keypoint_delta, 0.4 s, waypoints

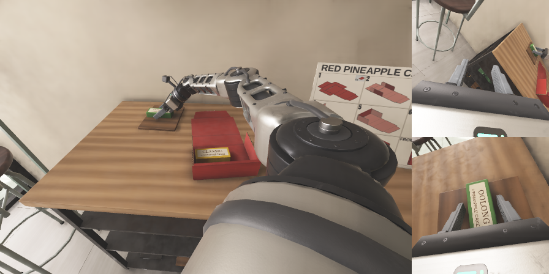R -214 378 649, -76 64 7, 9 0 100, 67. L -550 269 -22, -15 57 81, 80 -41 44, 50. Base. Head -57 39. Camera 1266, 0 63 78, 100 0 0

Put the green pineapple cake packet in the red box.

R500500500502500516499500484 L500500500 B500500500 E501500
